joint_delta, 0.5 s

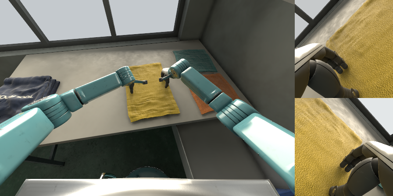R joints 58 13 -50 64 26 -59 27, 655 -109 771, 0 0 -100, 98 20 0, 47, tips 15 16 125, 21 78 125, 4 78 125. L joints 63 17 -71 76 21 -74 71, 612 100 771, 0 0 -100, -98 -20 0, 50, tips 15 -14 125, 21 -80 126, 4 -79 126. Torso joints 261. Base. Head 0 55. Camera 159 0 1305, 57 0 -82, 0 -100 0

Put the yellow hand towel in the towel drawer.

R498497499492498508499501t500500500m500501500 L497498499494497506501500t500500500i500500500m500500501 E501499
